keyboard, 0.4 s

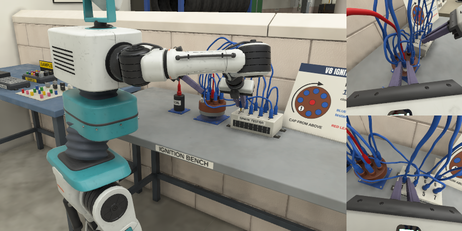R 290 409 1258, 30 70 64, 91 0 -42, 15. L 122 377 1370, 77 63 6, 8 0 -100, 15. Base. Camera 521, 0 34 94, 100 1 0

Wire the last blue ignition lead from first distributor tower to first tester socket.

R> d3 f4 w5 x14 L> d5 f2 s1 x15
